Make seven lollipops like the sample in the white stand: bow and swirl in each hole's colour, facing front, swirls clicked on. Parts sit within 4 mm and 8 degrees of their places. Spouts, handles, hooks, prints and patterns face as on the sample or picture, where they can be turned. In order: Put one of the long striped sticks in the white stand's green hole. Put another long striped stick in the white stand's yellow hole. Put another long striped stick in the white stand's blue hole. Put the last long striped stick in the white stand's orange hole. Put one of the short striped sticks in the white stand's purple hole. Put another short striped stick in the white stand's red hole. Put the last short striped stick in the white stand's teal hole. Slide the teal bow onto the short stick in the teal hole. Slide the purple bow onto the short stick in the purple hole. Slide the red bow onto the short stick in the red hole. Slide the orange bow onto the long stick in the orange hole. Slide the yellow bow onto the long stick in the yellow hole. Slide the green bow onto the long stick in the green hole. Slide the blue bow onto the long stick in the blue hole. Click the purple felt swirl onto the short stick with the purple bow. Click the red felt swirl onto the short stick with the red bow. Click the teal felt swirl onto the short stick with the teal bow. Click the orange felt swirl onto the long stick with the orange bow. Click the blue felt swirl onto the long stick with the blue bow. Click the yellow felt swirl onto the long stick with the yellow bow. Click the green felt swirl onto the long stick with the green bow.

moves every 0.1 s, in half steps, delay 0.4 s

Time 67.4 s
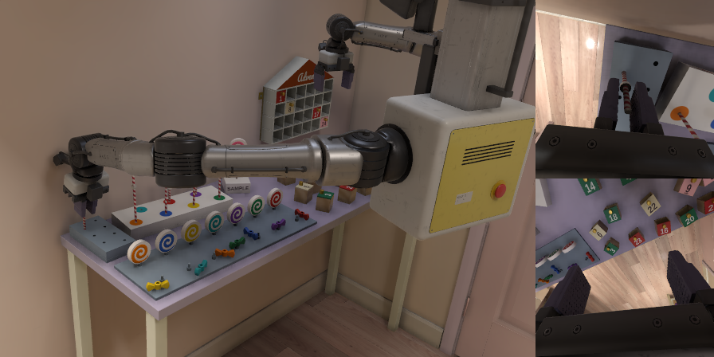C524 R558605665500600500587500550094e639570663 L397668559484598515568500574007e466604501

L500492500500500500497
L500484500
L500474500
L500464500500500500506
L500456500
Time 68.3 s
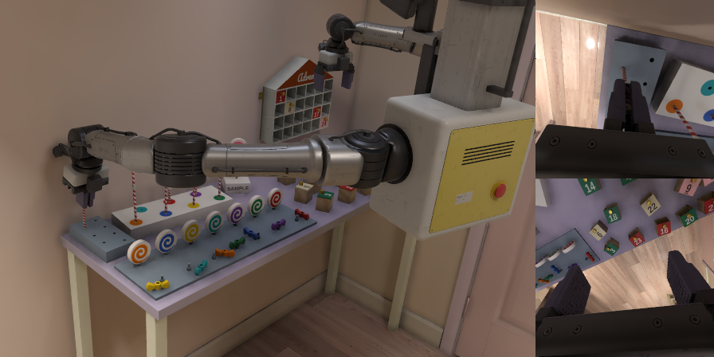C524 R558605665500600500587500550094e639570663 L397660559484597515568500574005e466603499

L561474558501534498500e501482504
L569484567500536500500e497490512
L571494567500536500500
L569504565501536498500
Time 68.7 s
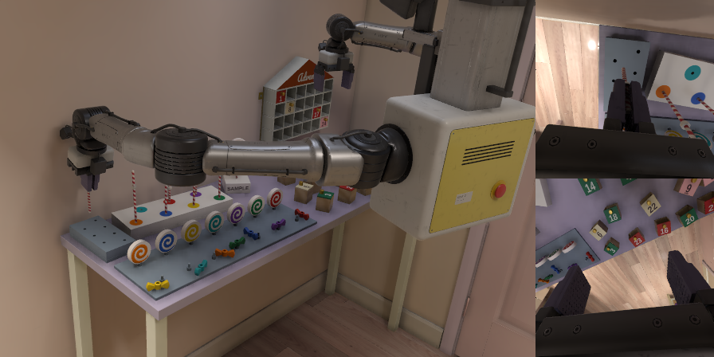C524 R558605665500600500587500550094e639570663 L403650565486598516577500564005e466600499

L566512562501536498500
L553526550502532501500
L538540535502526501500
L522542518500516500500
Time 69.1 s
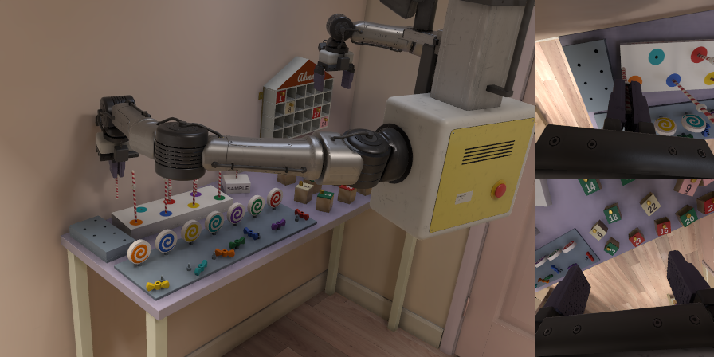C524 R558605665500600500587500550094e639570663 L418648579491598519591500541005e466598502

L507536506
L498524499
L498514499
L500506500
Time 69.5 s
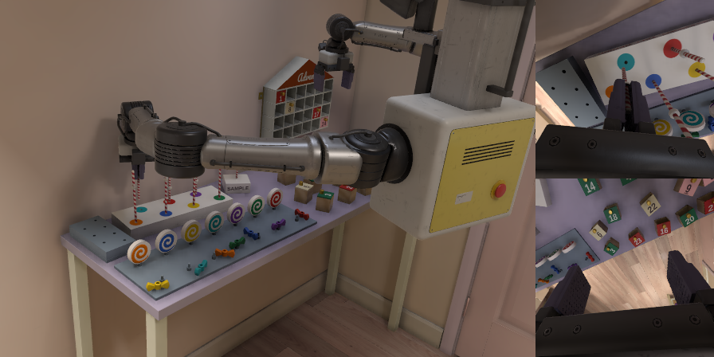C524 R558605665500600500587500550094e639570663 L426655588495598521597500523005e465600506

L500504500
hold
hold
hold
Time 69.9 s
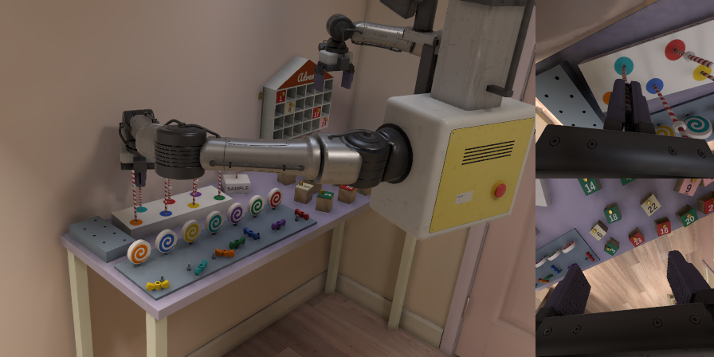C524 R558605665500600500587500550094e639570663 L426659588495598521597500522005e465601506

L500502500
L502506501
L502510501
L500512500
L500516500
L500518500e501498504
